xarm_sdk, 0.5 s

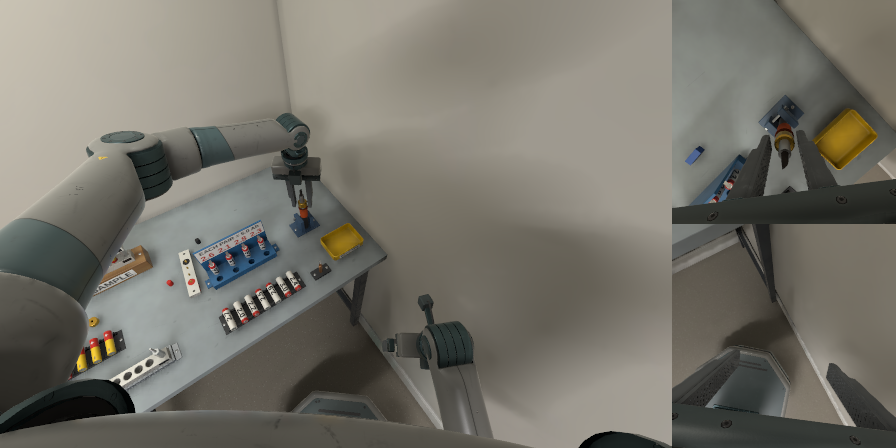R 329 -173 37, 21 1 -98, 5 -100 0, 128. L 706 163 136, 0 -1 -100, 4 -100 1, 38. Base. Camera 128 7 826, 59 5 -81, 9 -100 0
right.set_servo_cartesian([328.5, -172.9, 37.5, -179.9, -12.0, 3.1])
right.set_gripper_position(850)
left.set_servo_cartesian([705.7, 162.9, 136.2, 179.7, 0.1, 2.0])
left.set_gripper_position(249)
base.move(0.0, 0.0, 0.0)

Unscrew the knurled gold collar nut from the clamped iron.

right.set_servo_cartesian([328.3, -173.1, 37.5, -179.9, -12.0, 3.0])
left.set_servo_cartesian([706.1, 162.5, 136.5, 179.8, 0.0, -30.1])
left.set_gripper_position(30)
